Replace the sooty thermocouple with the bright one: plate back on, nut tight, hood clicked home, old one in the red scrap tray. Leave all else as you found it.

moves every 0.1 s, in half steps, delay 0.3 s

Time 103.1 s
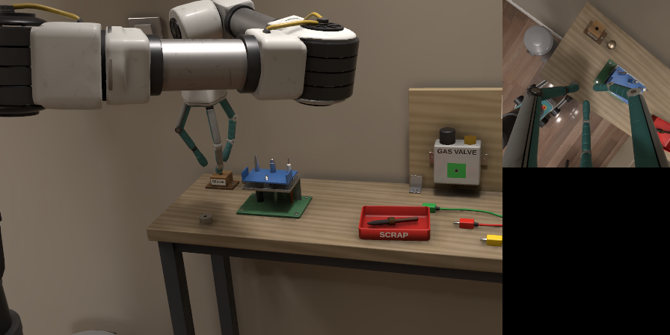C522 R470618552500598518598503483034t500477699i520511699m480512700e516550463

R465556501478432494500
R475578499484438496500
R485594498491446496500
R493592498498456499500e491530505
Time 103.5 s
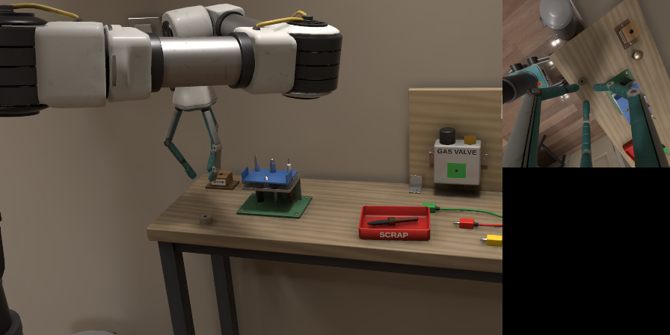C522 R464624551499600503598500519034t500477699i520511699m480512700e512551474

R495578497500466500500e494526500
R498548501502478499500
R498524499
R498508499
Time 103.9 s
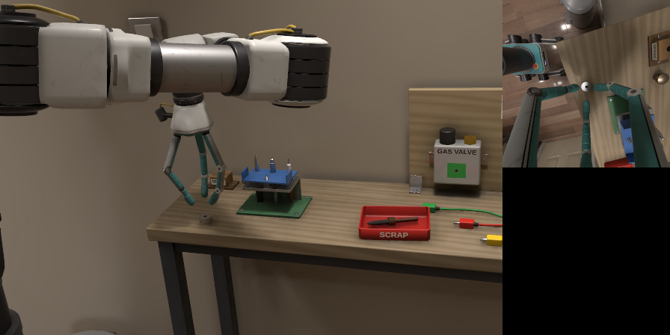C522 R463638551500600499589500545034t500477699i520511699m480512700e509556477

R498502499500500500500
hold
hold
R498506499
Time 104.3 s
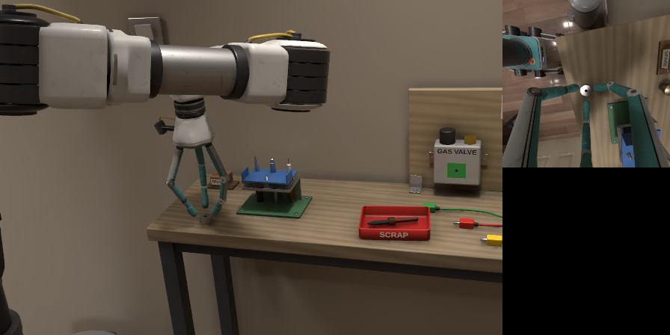C522 R463641551500600500587500549034t500477699i520511699m480512700e509557476

R498516499
R498522499
R498522499
hold
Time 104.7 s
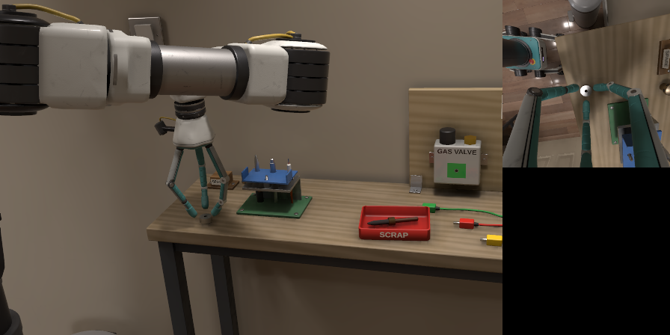C522 R463642551500600499587500549034t500477699i520511699m480512700e509557476

R498506499
hold
hold
hold
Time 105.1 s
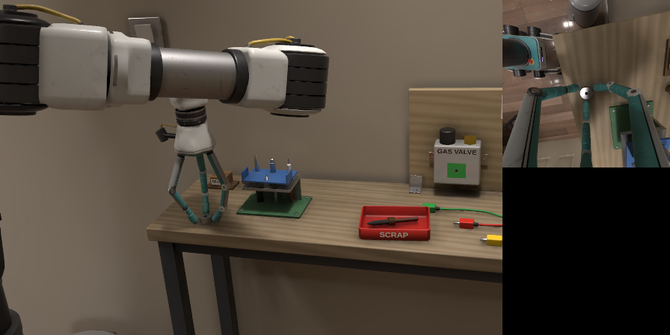C522 R463645551500600500587500549034t500477699i520511699m480512700e508559476

Rt500502500i498499500m503498499
R498498501500502500500t500504500i496498500m505497499
Rm505497500
R498498501500500500500t500504500i497498500
R496498499t500504500i497498500m503498500
Rt500504500i497498500m504497500
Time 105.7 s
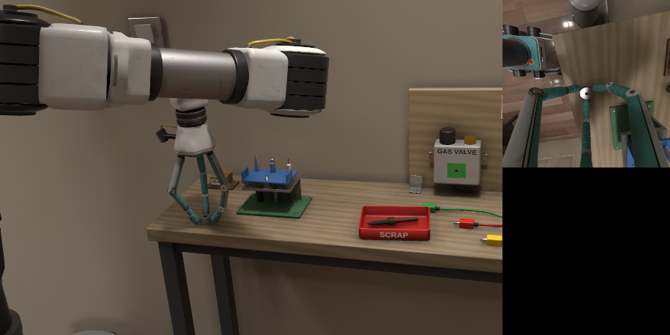C522 R463645551500600500588500548026t500480699i517510699m484509699e508559476

Rt500499500i500500501m501499500
Rt500504498i494496497m507496497
Rt500510497i487492495m513493495
Rt500514495i482490493m517491493
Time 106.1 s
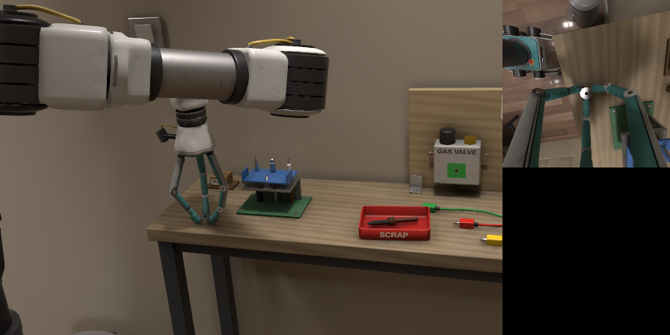C522 R463645551500600500587500549023t500482700i516509700m485508700e508559476

R498484501500492500500t500513496i483491494
R498458499502482499500
R498428499502468499500t500507498i488493496m511494496
R498404499502458499500
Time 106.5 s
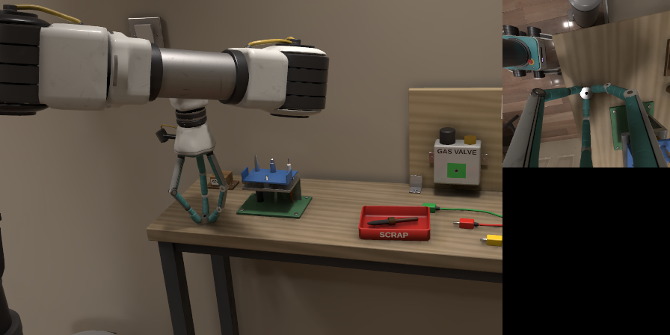C522 R463645551500600499587500549019t500484698i515509699m487508699e508559476

R498394501500452500500
R502394499498450501500
R513404501498448501500
R528420503500448500500
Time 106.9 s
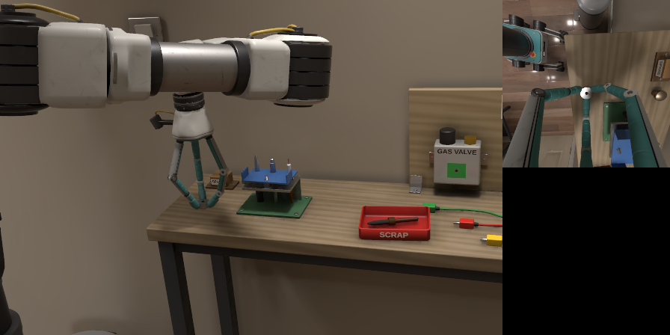C522 R463633551500600501576500565020t500484698i515509699m487508699e510552476

R545444504500448500500
R564466507500448500500
R577484508499448498500
R588494509499448498500
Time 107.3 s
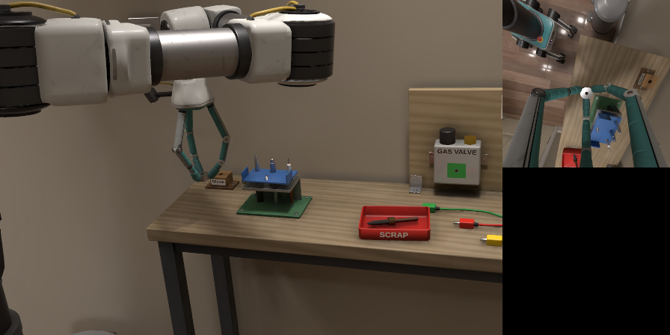C522 R466620551500600500555500584020t500484698i515509699m487508699e512546475

R596502509499452498500
R601506512500456500500
R598510510502466499500
R586512510
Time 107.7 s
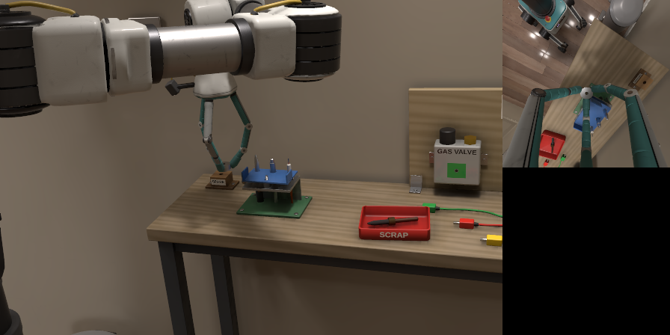C522 R480618553500600500529500596020t500484698i515509699m487508699e514544471

R562510506501490498500
R535506505
hold
hold
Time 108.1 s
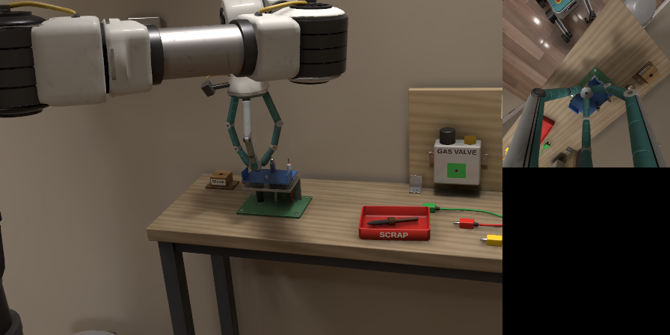C522 R494620555499600500515500599020t500484698i515509699m487508699e515544468

R498498499
Ri488492495m511495496
R498498499
R500504500500500500500
R500512500
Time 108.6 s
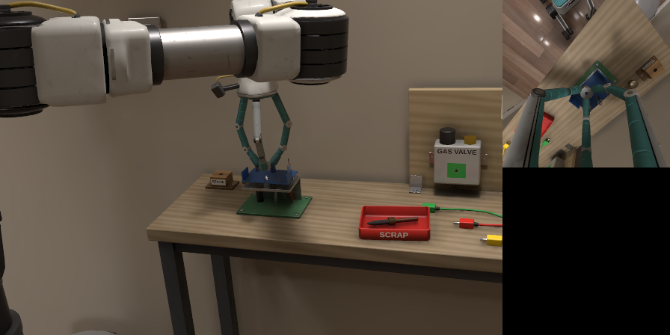C522 R496621555500600500514500599020t500484698i515509699m487508699e515544468

R500518500
R498520501
R498518501
R496514501500500500500
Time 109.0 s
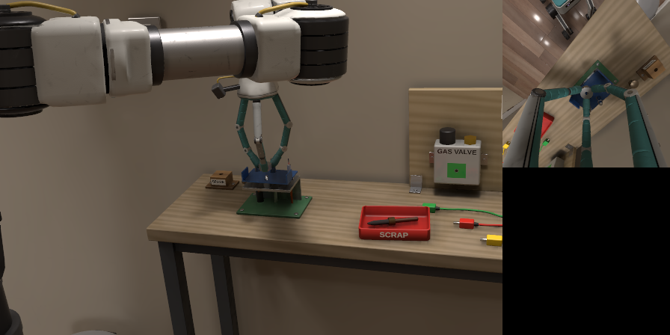C522 R497622555500600500514500599020t500484698i515508699m487508699e515545468

R496510501
R496504499
hold
hold
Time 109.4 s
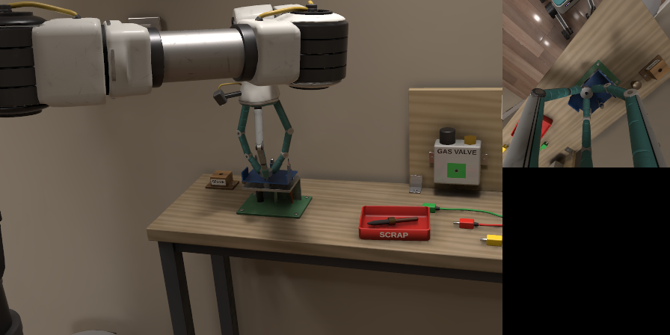C522 R497625555500600500514500599020t500484698i515508699m487508699e515546468

R498498499500546500500
R498498499500592500500
R498498499500630500500
R498500499500646500500
R496500501500650500500i486494495
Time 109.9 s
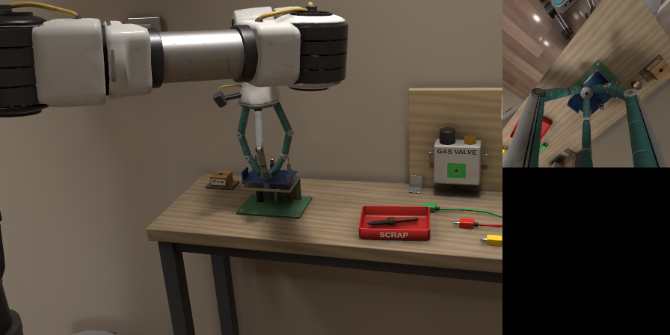C522 R497626555500600500524500597020t500484698i516508699m487509699e515547468

R498498501500652500500m509493497
R498498501500652500500t501508498i485494495m510493496e499506498
R498498501500652500500t501510497i484493494m512492495
R498498501500652500500t501511497i482492494m514492495
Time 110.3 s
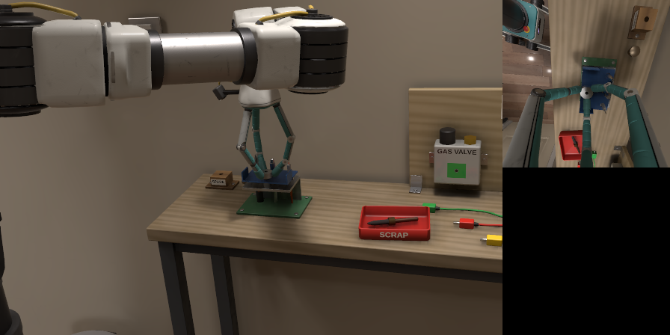C522 R497626555500600500585500553020t500484698i516508699m488508699e514548468

R498500501500652500500t501512496i482492493m515492494
R498500501500654500500t501512496
R500500500500654500500t501512496m516493494
R500498500500654500500e500504500
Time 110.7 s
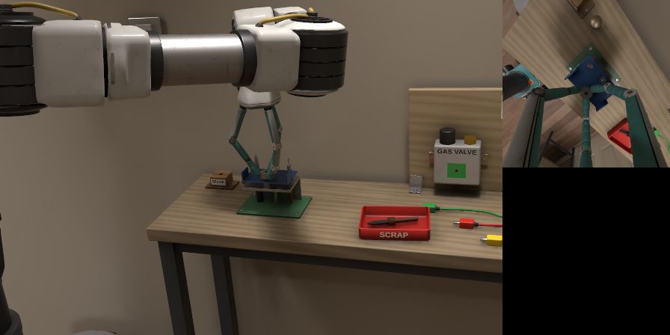C522 R497626555500600500597500474020t500483699i514508698m487507699e514549468

R500498500500652500500
R500498500500652500500
R500498500500652500500t501512497i484490494
R499500498498652501500
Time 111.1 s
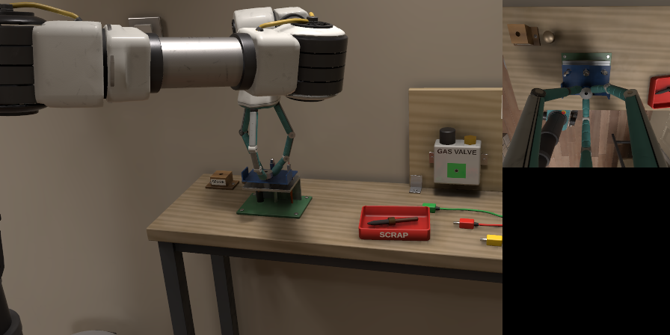C522 R496626555499600500546500411019t500484698i514508698m486507699e514550468

R499500498498652501500
R501500498498654499500
R501500498498654499500
R501500496498654499500
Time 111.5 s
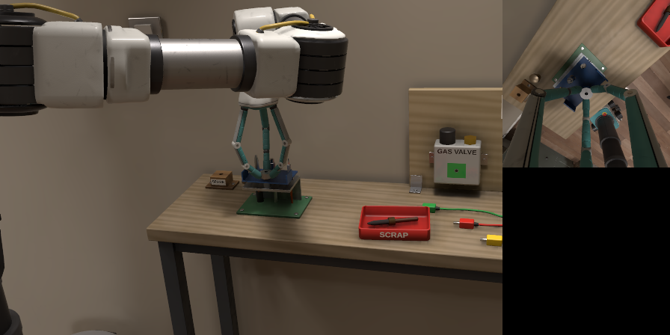C522 R496626555499600500467500406019t500484699i514508698m486508699e514551468

R499500496500652500500
R499500496500652500500
R499500496498652501500
R499500496498652501500e498506501
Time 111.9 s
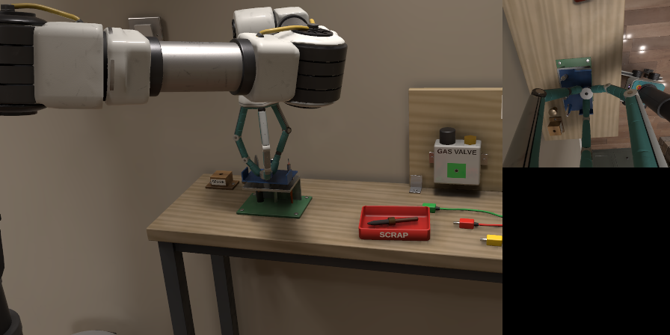C522 R496626555500600500408500461019t500484699i514508699m487508699e514553468

R499500496498652501500
R497500497498652501500
R497500497498646501500
R497500497500608500500
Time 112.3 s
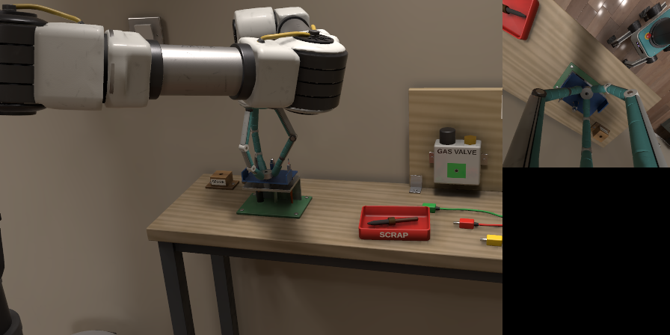C522 R497626555499600500409499541019t500485699i515509699m487509699e513554467

Rt501510497i482491493m514489494
hold
hold
hold
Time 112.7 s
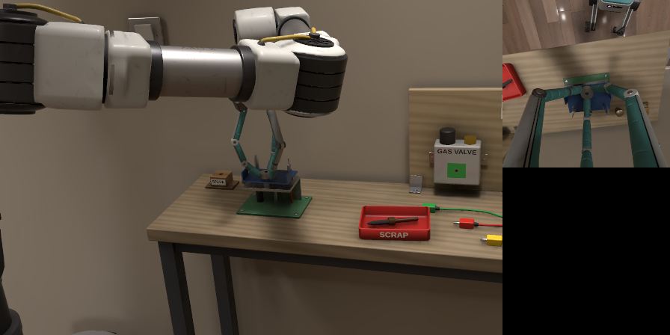C522 R497626555500600500458499591019t500485699i515508699m487509699e513556467

R498500499498500501500
hold
hold
hold
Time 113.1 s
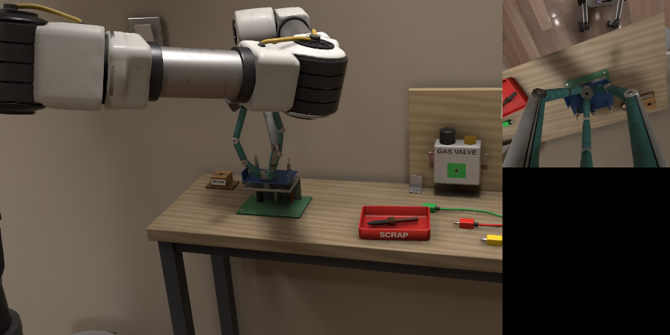C522 R497626555500600501464499593019t500485699i515509699m487508699e513556467

R498498499500498500500t500505499i491495497m508495498
R496498499500492500500t500501500i500500501m501500500
R496490499500480500500t500499500i501500500m499500500
R494482500500460500500t500498500i501501500m499501500
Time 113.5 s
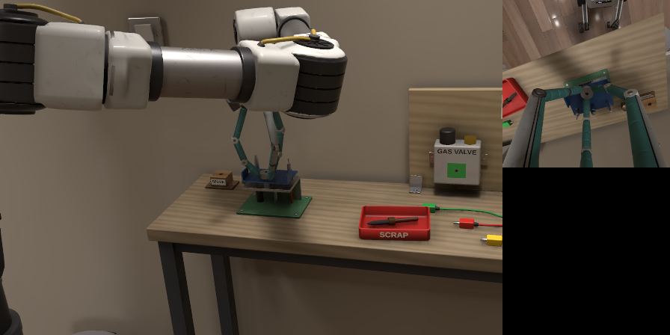C522 R497626555499600500465500593020t500485699i515509699m487508699e513556467

R494482500500428500500i502501499m499501499
R494484500502396499500t500498500m499501500
R496492499502372499500m499501500
R498496499502360499500t500498500m498501500
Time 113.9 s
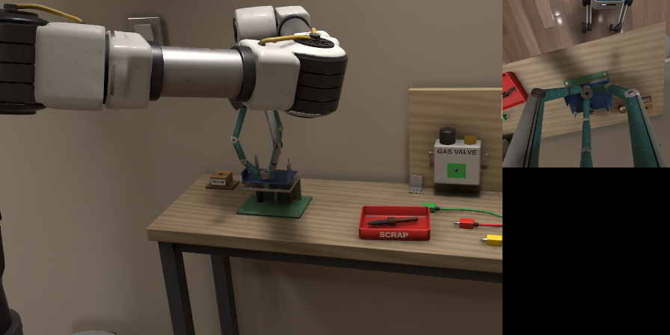C522 R497624555499600500449500586024t500482699i517510699m484510699e513555468

R498496499500356500500t500498500m498501500
R498496499499356498500t500498500m498500500
R496498501501356498500i501500500
R496498501502356499500
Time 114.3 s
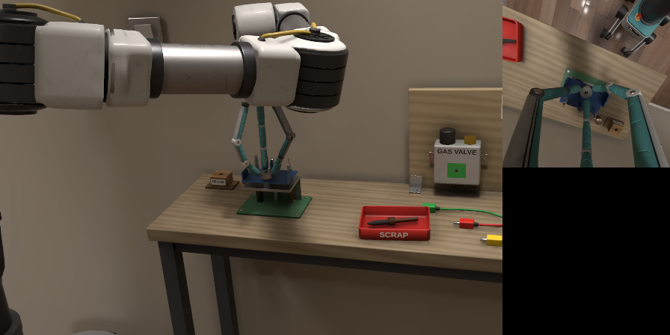C522 R496624555499600500405499531028t500480699i518511699m483511699e513553467

R496498501502356499500
R498496499500356500500
R498498499500356500500
R498498499500356500500
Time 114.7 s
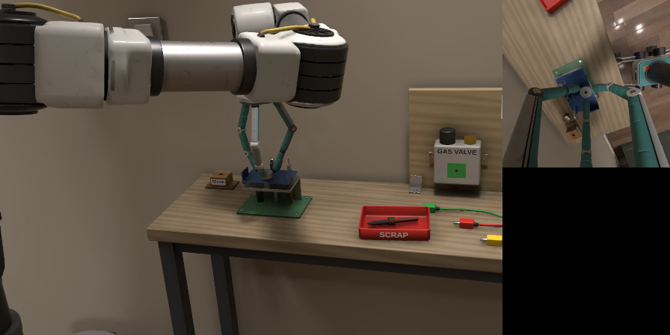C522 R496624555499600500410500456030t500479699i519511699m482511699e514552468

R496498499500356500500
R498498499502356499500
R498498499502356499500
R498498499502354499500
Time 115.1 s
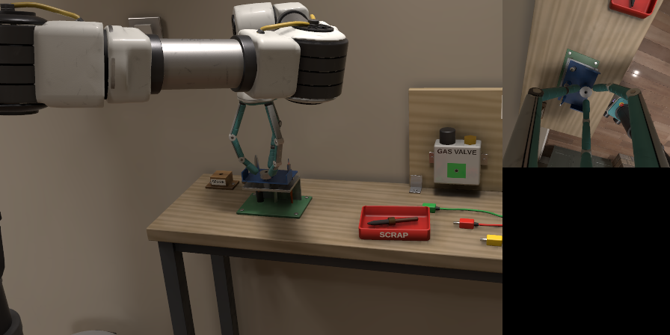C522 R496624555499600500468500405030t500479699i519511699m482511699e514551468

R496496501502354499500
R496496501500356500500
R496496501500356500500
R498498499500356500500e502490499
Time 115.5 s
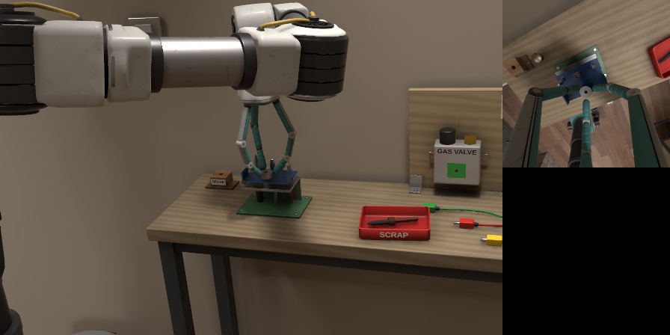C522 R496624555500600500544500410030t500479699i519511699m482511699e514550468

R498498499500356500500
R498498499500356500500
R498496499502356499500
R498498499502356499500
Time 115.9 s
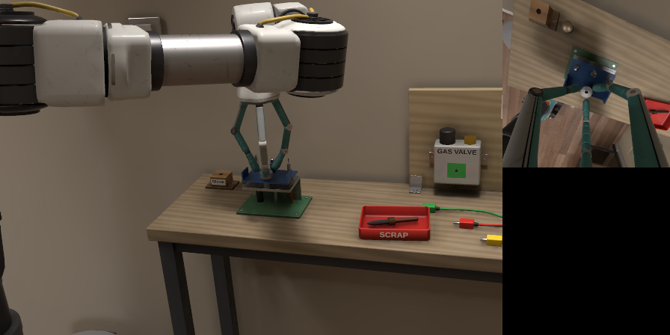C522 R496624555500600500594500467030t500479699i519511699m482511699e514548468

R498496499502356499500
R498498499500356500500
R496498501500356500500
R496500501500360500500
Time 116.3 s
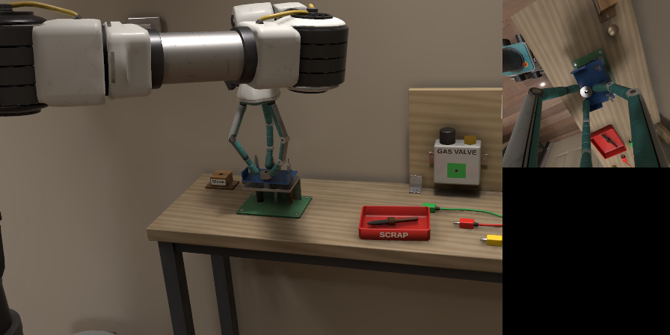C522 R496624555500600500590500543030t500479699i519511699m482511699e514547468

R496504499500382500500
R498510499500412500500
R498508499500448500500
hold
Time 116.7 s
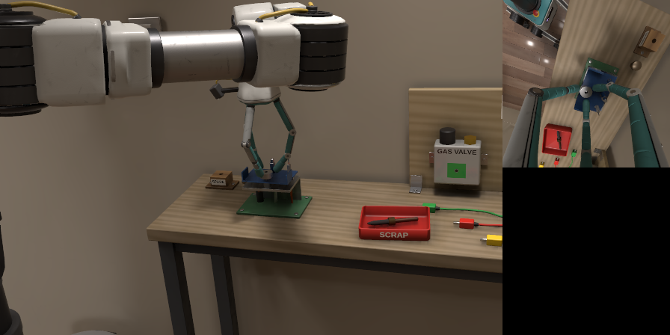C522 R496624555499600500537500593030t500479699i519511699m482511699e514546468

hold
hold
hold
Rt500502500i499500500m502499500
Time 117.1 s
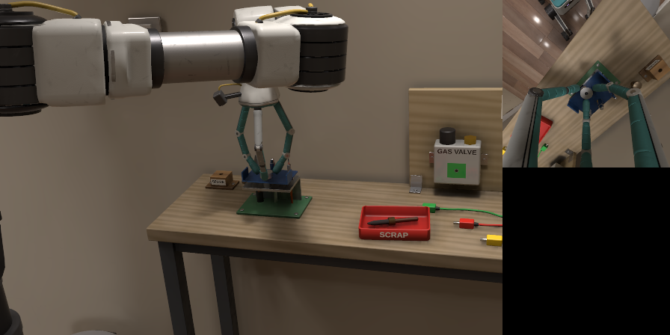C522 R496625555499600500515500599030t500479699i519511699m482511699e514547468

R496500501500502500500t500504500i497498500m504498500
Ri497498501
R496498501500508500500t500504501i497498501m504498501
R498498499499544498500t500504500i496498500m499500500
R498498499499588498500t500499500i495497500
R498498499499626498500t500502499i498499499m503497499
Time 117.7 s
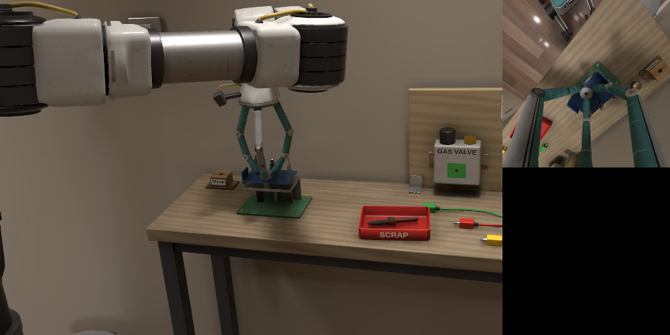C522 R496626555499600500515500599024t500482699i516509699m484509699e514547468

R498498501500644500500t500508498i491496497m511494497e501504496
R498498499500650500500t500513496i487495495m515492495
R498498499500652500500m512492495
R498498501500652500500i486496496m511491496
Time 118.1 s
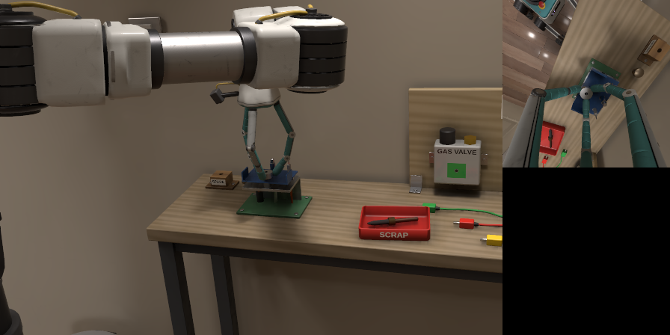C522 R496626555500600500557500582022t500482700i515507700m485509700e514548468

R498496501500652500500t500510497i486496495m511490495
R498496501500652500500
R498498499500654500500i485496495m512489495
R498498499498654501500
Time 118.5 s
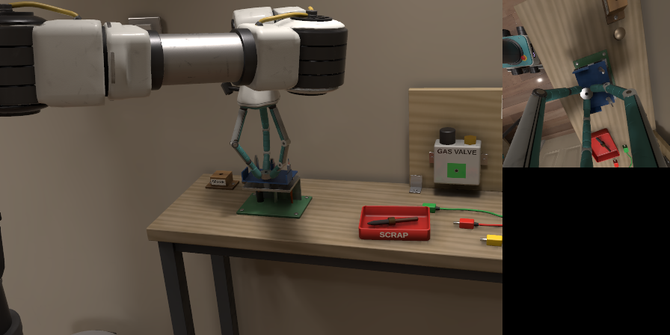C522 R496626555499600500599501515020t500485699i515506699m486509699e514548468

R498498499498654501500
R498498499498652501500e499506498
R497496497500652500500t500512496i484495494m515489494
R495496497499652498500t500510497i487497496m512490495
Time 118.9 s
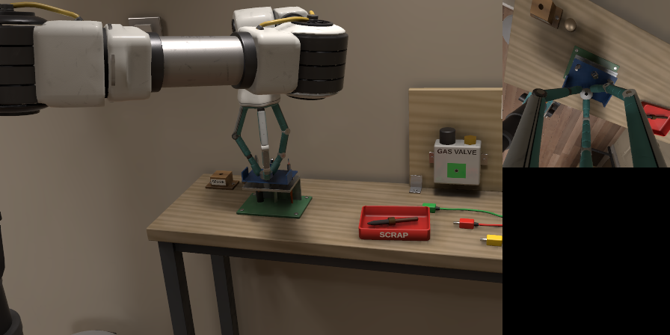C522 R496626555499600500578501437019t500484699i514507699m486508699e514550468

R495498497499652498500
R496498499498652501500t500511496i485496495m513489494
R496498499498652501500t500513496i483495494m515488494
R496498499500652500500t500514496i481494494m517487493
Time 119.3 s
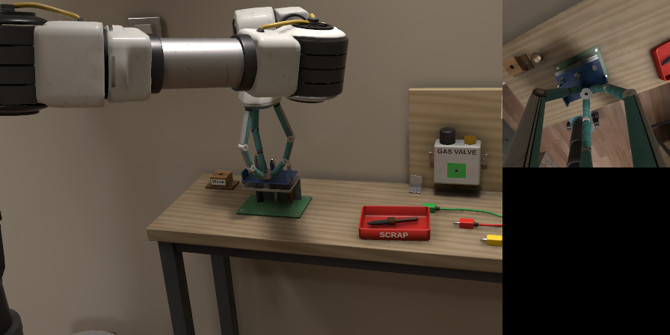C522 R497626555499600500506500400020t500484699i514507699m486508699e514551468

R496496499500652500500
R496496499500652500500
R496498499500652500500e499506498
R496498499498654501500
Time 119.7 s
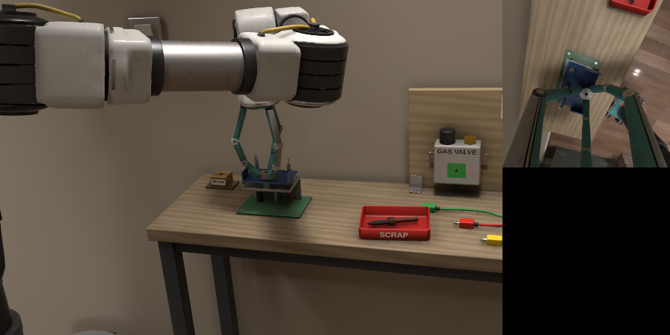C522 R497626555500600500431500427019t500484699i514507699m486508699e514553468

R496498501498654501500
R496498501498654501500
R496498501500652500500
R496498501500652500500
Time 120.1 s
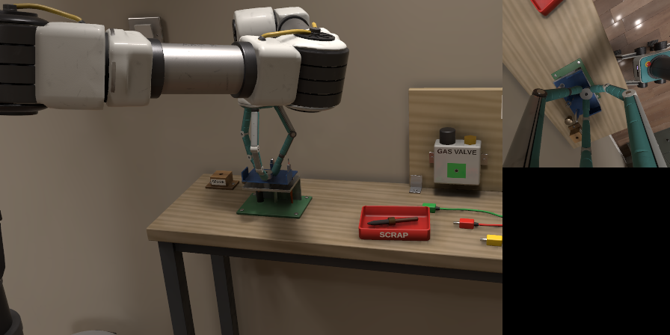C522 R497626555500600500400500501019t500484699i514507699m485508699e513554468

R496498501500644500500
R496498501500606500500
R498498501500562500500i481495493m517486492
hold
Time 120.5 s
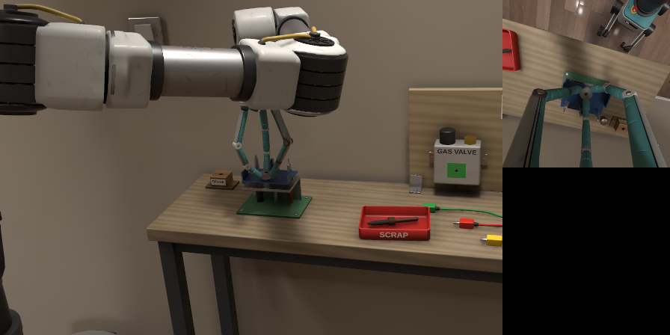C522 R496626555499600500433499574019t500484699i514507699m486508699e513556467

hold
hold
hold
R498496501500498500500t500507498i491497497m509493497
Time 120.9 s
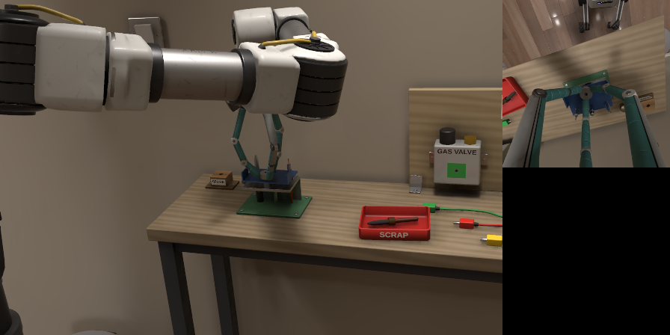C522 R496626555499600500464499593019t500484699i513507699m485507699e513557467

R498496501500494500500t500501500i500500501m500500501
R498490501500480500500t500499500i501501500m499500500
R498484501500462500500t500499500i501501500m499501500
R498484501499428498500t500498499i501501499m499501499
R498488499499396498500t500498499i502501499m498501499
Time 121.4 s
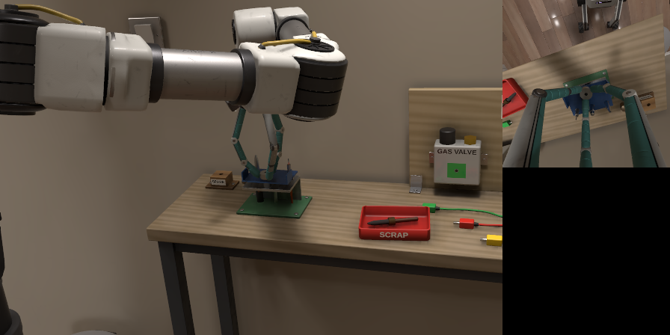C522 R496626555499600500463499593022t500483700i515508700m484508700e513556468

R498494499500372500500t500497500i503502500m497501500
R498498499500360500500i503502500m498502500
R498498499500358500500
R498498499502356499500m500501500
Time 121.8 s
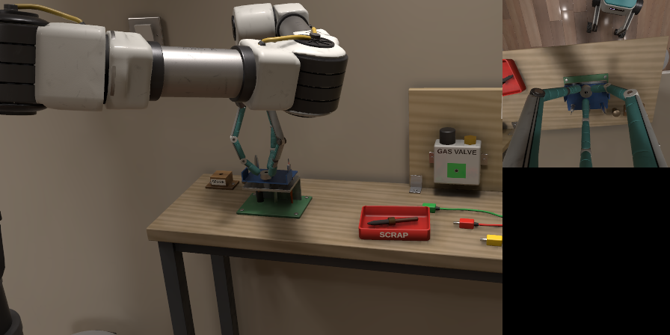C522 R496624555500600500430500572026t500480699i516509699m482509699e513555468

R496496499502356499500
R496496499502356499500
R496498499500356500500
R498498501500356500500
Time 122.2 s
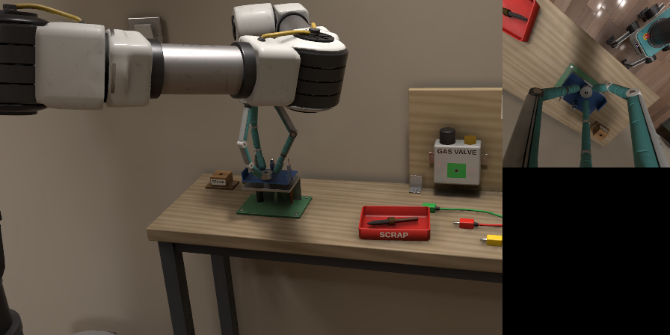C522 R496624555499600500400499503031t500478700i519511699m481510699e513553468

R498498501500354500500
R498496501502354499500
R498496499502354499500
R498496499502356499500e503488497
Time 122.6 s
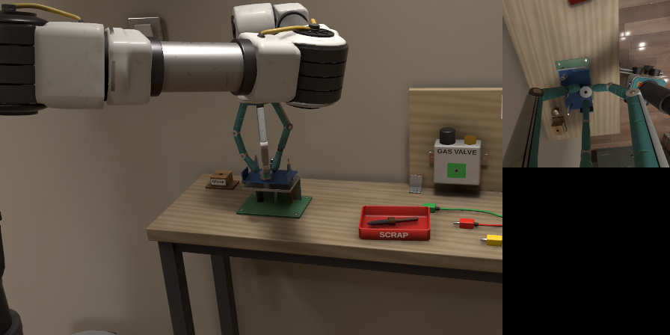C522 R496624555499600500427499432031t500478700i519511699m481510699e514552468

R496498499500356500500
R496498499500356500500
R496498499500356500500
R498496499502356499500
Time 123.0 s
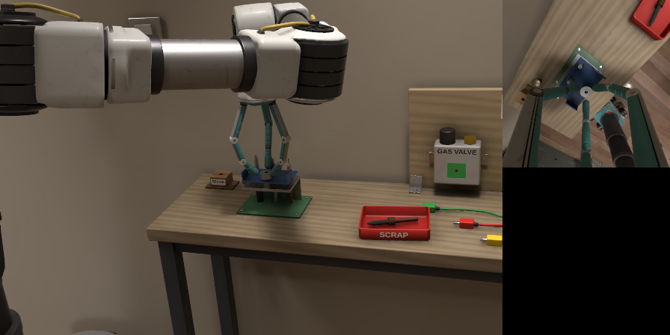C522 R496624555499600500497500400031t500478700i519511699m481510699e514550468

R498498499502356499500
R498498499502356499500
R498498501500356500500
R498498501500356500500
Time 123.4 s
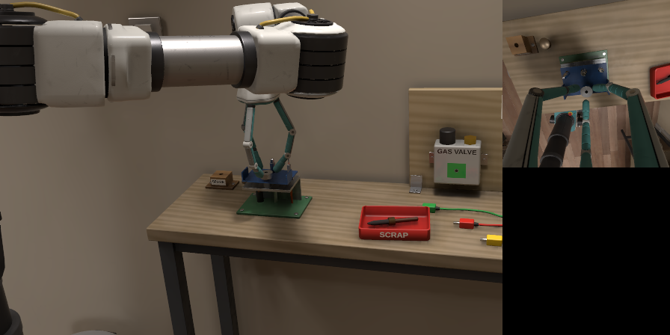C522 R496624555500600500568500426031t500478700i519511699m481510699e514549468

R498498501500356500500
R496498499500354500500
R496496499502354499500
R496496499502354499500
